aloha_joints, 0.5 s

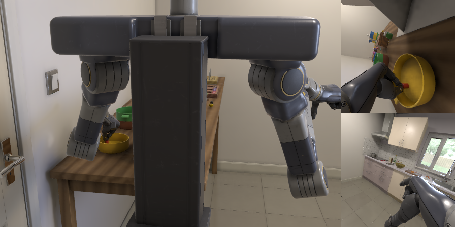R joints 54 25 -46 116 -26 -83 63, 502 -420 250, 53 -23 -82, 29 -86 43, 72, tips 15 -13 123, 15 106 124, 7 44 74, -10 40 66, -22 39 60. L joints 46 38 -32 63 33 -52 -61, 619 436 42, 24 40 -89, -87 49 -1, 0, tips 14 -38 125, 18 -49 125, 6 -44 69, -10 -41 61, -21 -40 56. Torso joints 690. Base. Camera -799 -148 596, 94 20 -28, 21 -98 0
[0.796, 0.658, -0.555, 1.095, 0.581, -0.910, -1.058, 0.00, 0.014, -0.038, 0.125, 0.018, -0.049, 0.125, 0.006, -0.044, 0.069, -0.010, -0.041, 0.061, -0.021, -0.040, 0.056, 0.939, 0.442, -0.805, 2.027, -0.446, -1.449, 1.106, 0.75, 0.015, -0.013, 0.123, 0.015, 0.106, 0.124, 0.007, 0.044, 0.074, -0.010, 0.040, 0.066, -0.022, 0.039, 0.060, 0.690, 0.000, 0.000, 0.000]

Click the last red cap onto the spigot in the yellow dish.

[0.784, 0.656, -0.555, 1.027, 0.597, -0.865, -1.088, 0.00, 0.016, -0.053, 0.120, 0.019, -0.038, 0.121, 0.006, -0.044, 0.064, -0.010, -0.042, 0.057, -0.021, -0.041, 0.052, 0.928, 0.452, -0.805, 2.017, -0.448, -1.456, 1.113, 0.75, 0.016, -0.013, 0.123, 0.016, 0.106, 0.124, 0.006, 0.044, 0.074, -0.010, 0.041, 0.066, -0.021, 0.039, 0.060, 0.689, 0.000, 0.000, 0.000]
